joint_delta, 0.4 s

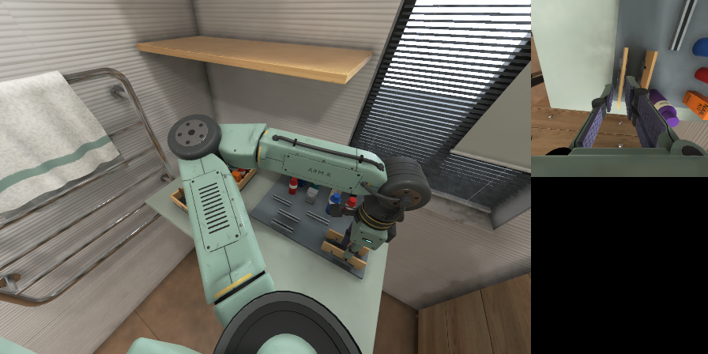R joints -46 108 76 139 -112 -86 7, 494 -137 89, 0 1 -100, 98 -19 0, 19. Torso joints 552. Base. Camera 235 22 546, 70 19 -69, 26 -96 0

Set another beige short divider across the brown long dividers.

R572506510484505510513500 T498 B500500500
